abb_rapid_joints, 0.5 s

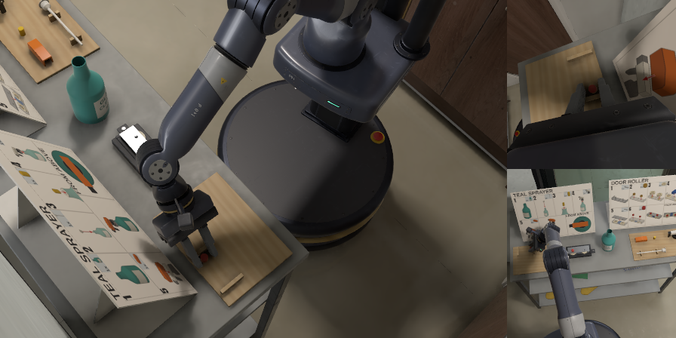R joints 5 62 64 -133 -58 72, 658 84 806, 16 61 -78, 97 -25 0, 27. Torso joints 444. Camera 985 328 1917, -43 -22 -88, -59 81 8
MoveAbsJ [5.3,61.7,63.5,-132.7,-57.9,71.9], vmax, fine, tool0;
g_MoveTo 27.0;
Set_torso [444.1];

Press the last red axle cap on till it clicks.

MoveAbsJ [5.3,61.8,63.3,-132.8,-58.0,72.1], vmax, fine, tool0;
g_MoveTo 6.0;
